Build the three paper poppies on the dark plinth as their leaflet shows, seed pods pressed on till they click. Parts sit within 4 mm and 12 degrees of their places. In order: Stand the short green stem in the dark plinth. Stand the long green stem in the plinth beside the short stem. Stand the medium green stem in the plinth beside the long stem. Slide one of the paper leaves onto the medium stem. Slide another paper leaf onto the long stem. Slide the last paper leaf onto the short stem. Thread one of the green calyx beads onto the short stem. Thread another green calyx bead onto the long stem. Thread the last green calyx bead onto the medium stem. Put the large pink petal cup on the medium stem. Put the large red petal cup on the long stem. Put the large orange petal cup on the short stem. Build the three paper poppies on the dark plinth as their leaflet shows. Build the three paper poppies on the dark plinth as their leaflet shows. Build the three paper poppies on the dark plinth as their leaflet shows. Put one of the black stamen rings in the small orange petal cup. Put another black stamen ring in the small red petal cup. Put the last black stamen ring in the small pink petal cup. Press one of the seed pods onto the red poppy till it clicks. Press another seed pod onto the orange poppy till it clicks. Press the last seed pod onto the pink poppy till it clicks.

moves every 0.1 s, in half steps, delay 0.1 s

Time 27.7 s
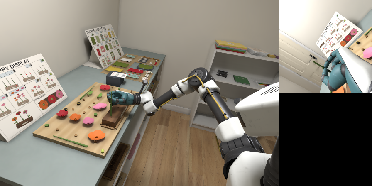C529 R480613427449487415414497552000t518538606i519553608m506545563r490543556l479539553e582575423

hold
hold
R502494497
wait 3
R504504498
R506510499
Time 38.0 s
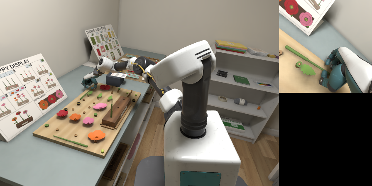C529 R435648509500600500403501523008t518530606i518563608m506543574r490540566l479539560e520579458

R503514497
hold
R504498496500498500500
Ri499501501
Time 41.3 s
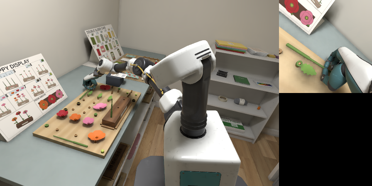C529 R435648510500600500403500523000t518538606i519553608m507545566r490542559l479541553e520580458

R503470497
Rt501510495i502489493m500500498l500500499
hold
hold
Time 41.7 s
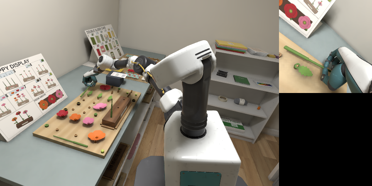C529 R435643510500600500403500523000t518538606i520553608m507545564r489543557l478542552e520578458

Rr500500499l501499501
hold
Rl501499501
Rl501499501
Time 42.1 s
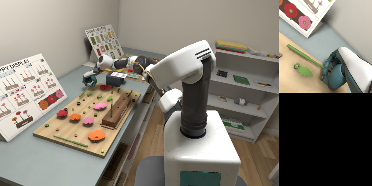C529 R435643510500600500403500523000t518538606i519553608m507544563r490543557l478541552e520578458

hold
Rl501499501
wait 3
R501468487499492507500
R500440479499482513500
R513414474498466520500
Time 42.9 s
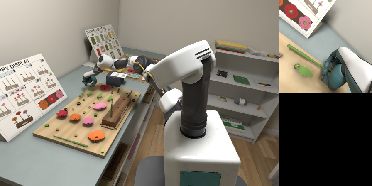C529 R434642509499600500402499521000t518538606i519553608m507544563r490543557l479539553e521577458

R528412472498454523500
R531420474500454524500
R524440479500464518500
R515468486499480510500
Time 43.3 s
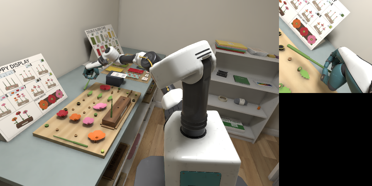C529 R437625504484599497402484493000t518538606i519553608m507544563r490543557l479539553e530573460

R507486493499492504500
hold
hold
hold
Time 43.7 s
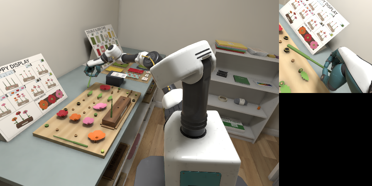C529 R438621503480598495404479484000t518538606i519553608m507544563r490543557l479539553e532573461

hold
hold
R503498494
hold
R504496496
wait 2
B498503498
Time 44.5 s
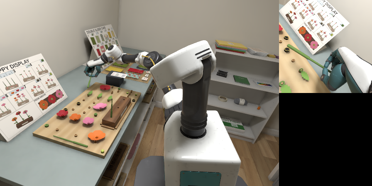C529 R439622503480598495403479484000t518538606i519553608m507544563r490543557l479539553e532573461

B491510494
B481521487
B472532481
B465540476
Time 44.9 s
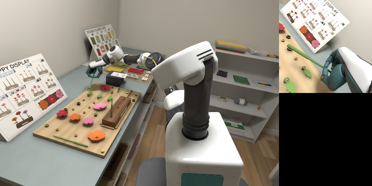C529 R444623501480598495403479486000t518538606i519553608m507544563r490543557l479539553e538573457

B461544474
B462544474
R500504500 B464542475
B469535478
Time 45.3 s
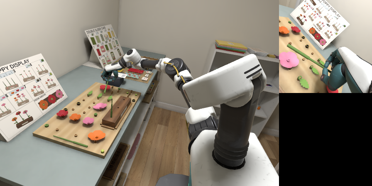C529 R471621488479598497403479493000t518538606i519553608m507544563r490543557l479539553e560573438

B476527483
B486516490
hold
hold
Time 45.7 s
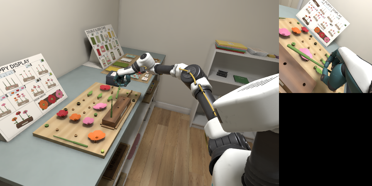C529 R488621479479598498402479498000t518538606i519553608m507544563r490543557l479539553e573573425

hold
hold
hold
hold
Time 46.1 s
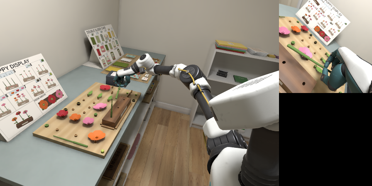C529 R487622480479598498402479498000t518538606i519553608m507544563r490543557l479539553e573573425

hold
hold
hold
hold
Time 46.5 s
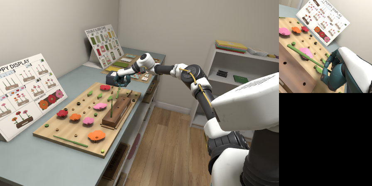C529 R487622480479598498402479498000t518538606i519553608m507544563r490543557l479539553e574573425

R503488488507488507500
R503480481515474517500
R504474476521462526500
R504472472527456532500
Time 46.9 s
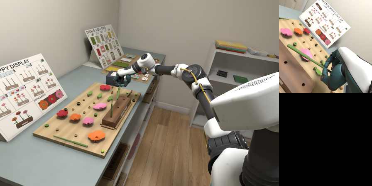C529 R487620478474597501404474489000t518538606i519553608m507544563r490543557l479539553e576573425

R503472466530454534500
R504472464532452535500
R504472464531454537500
R506474463532454538500
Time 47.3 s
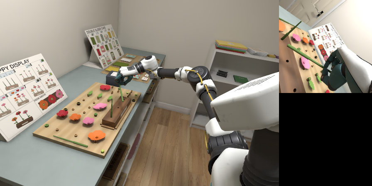C529 R486614473450587508422459452000t518538606i519553608m507544563r490543557l479539553e582575426

R507474461532456538500
R507474461534456539500
R507476461534458539500
R507478461534460539500
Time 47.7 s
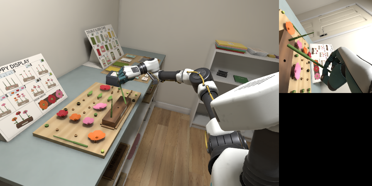C529 R486609466426567506454457422000t518538606i519553608m507544563r490543557l479539553e584576426

R507478461536460540500
R507480461536460540500
R505484460537462542500
R506488463534464542500
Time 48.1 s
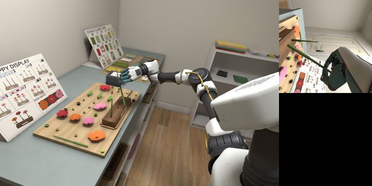C529 R486604458410543496490472405000t518538606i519553608m507544563r490543557l479539553e583577426

R507496468534466539500
R504502476532470535500
R502510482524480526500
R503514488515488517500
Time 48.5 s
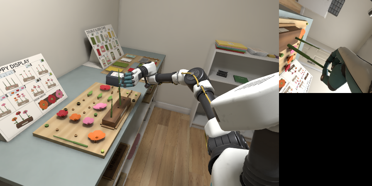C529 R487603452404519481519497402000t518538606i519553608m507544563r490543557l479539553e578577426

R504510493
hold
hold
hold
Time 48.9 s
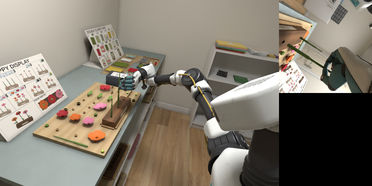C529 R487605451404513477524505403000t518538606i519553608m507544563r490543557l479539553e576578426

R505506496
R506514499
R506512499
R502504497
R503502495
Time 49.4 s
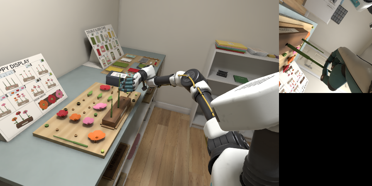C529 R487608451404513477524505403000t518538606i519553608m507544563r490543557l479539553e575579426

R503502495
R502504497
R502506497
hold
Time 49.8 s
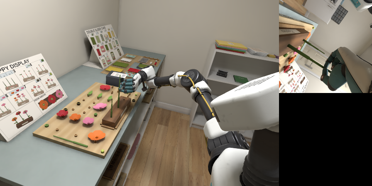C529 R487609451404513477524505403000t518538606i519553608m507544563r490543557l479539553e575579427

hold
hold
R502506494
R502516494
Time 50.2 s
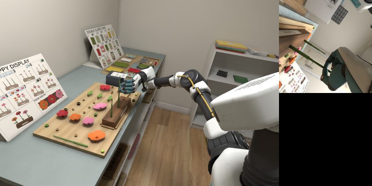C529 R487610451404513477524505403000t518538606i519553608m507544563r490543557l479539553e575579427

R502520497
R502518497
R502510497
hold
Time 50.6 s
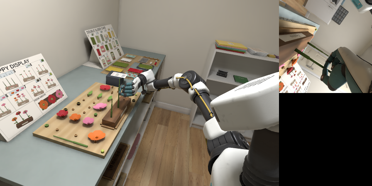C529 R487615451404513477524505403000t518538606i519553608m507544563r490543557l479539553e574581427

hold
R503494495
hold
Rt501507496i502491495l500499501
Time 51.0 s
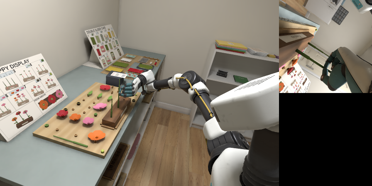C529 R487615451404513477524505403000t518538606i519553608m507544563r490543557l479539553e574581427

Rt500503499i500497499
Rt500499500i500501500l500501500
Rt500497500i500504500l500501500
Rt500495500i499505499
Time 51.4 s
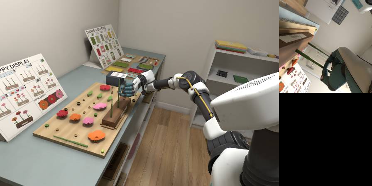C529 R487615451404513477524505403000t518537607i519554609m507544563r490543556l478539553e574581427

Rt499488500i498514499m500499505r500499502l501500502
Rt499491500m500500506r500498506l501500503
Ri499508500m500500506r500499504
Rt500499500i500502500m500500506
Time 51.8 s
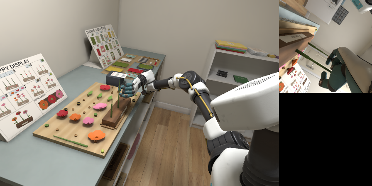C529 R487615451404513477524505403014t517527607i517567608m507544568r490541560l478539555e574581427

Rr500500502l500500502
Rm499500503
Rr500500502
Rm500500501r500500502l501500502
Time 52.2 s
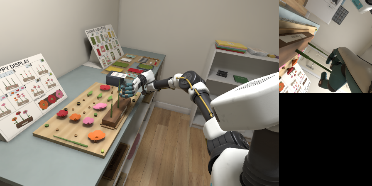C529 R487615451404513477524505403014t517526607i517568608m506544573r490541563l478539558e574581427

R509494497r500500502
R517490499r500500502
R528482502
R532474502r500499501
R532472502
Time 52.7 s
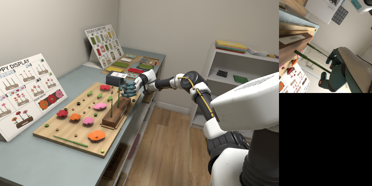C529 R490614452404513477524505403014t517526607i517568608m506544574r490541565l479539559e577581427

R528474502r500499501
R520482499500498500500
hold
hold
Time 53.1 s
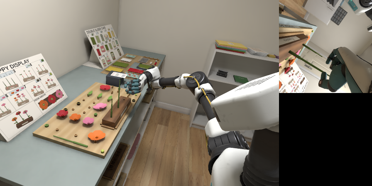C529 R495609453404513477524505403014t517526607i517568608m506544574r490540566l479539559e582581427

hold
R497470493501500496500t500504500i500496500
R491440492501500488500t500503499i500497499r500500499
R477410487502504479500t500503500i500497500r500501500
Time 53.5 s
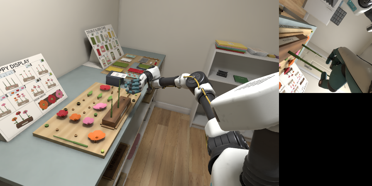C529 R495608453404514476524504403013t517527607i517567608m506544574r490540566l479539559e582581427

R460402481503508471500t500502499i500497499r500500499
R428430467506514463500t500501500i500499500r500500501
R402470456510522456500t500502499i500496499m500500499r500500499
R398504451512526453500t500499500i500500501m500500501r500500501
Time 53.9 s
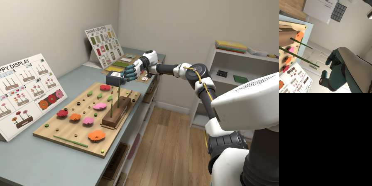C529 R486592450407533482520502402008t517531606i518563607m506544574r490540566l479539559e576570424

R410516455511526455500t500499501m500500501
R432518462511520462500t500499501
R452512471509514472500
R478506483506508484500
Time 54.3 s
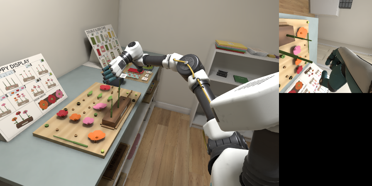C529 R467595442422562501504506400008t517530607i518563608m506544574r490540567l479539559e563559417

hold
R502498497500502500500
hold
hold
